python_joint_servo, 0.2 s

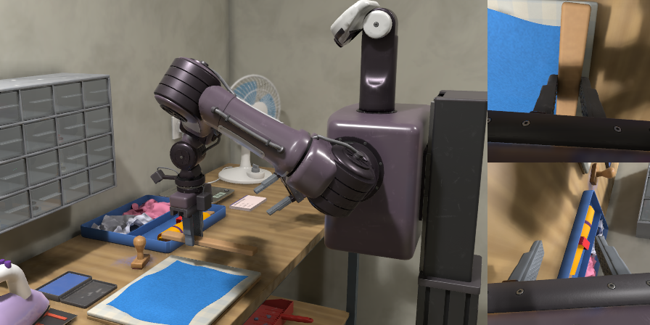R joints -33 35 47 140 -71 2 146, 391 -251 926, 65 57 -50, 38 33 87, 66. L joints 124 17 -121 103 -60 28 -10, 457 43 915, -1 -5 -100, -9 -99 5, 27. Torso joints 641. Base. Camera -146 1144 1405, 38 -89 -24, -92 -39 -1
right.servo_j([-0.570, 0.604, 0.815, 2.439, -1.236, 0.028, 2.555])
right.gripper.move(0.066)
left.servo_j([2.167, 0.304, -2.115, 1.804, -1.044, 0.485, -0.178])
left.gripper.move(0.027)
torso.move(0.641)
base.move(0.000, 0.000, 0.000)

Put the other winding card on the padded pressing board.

right.servo_j([-0.570, 0.604, 0.816, 2.436, -1.236, 0.030, 2.553])
left.servo_j([2.166, 0.301, -2.115, 1.802, -1.045, 0.486, -0.177])
left.gripper.move(0.021)
base.move(0.000, 0.046, 0.000)
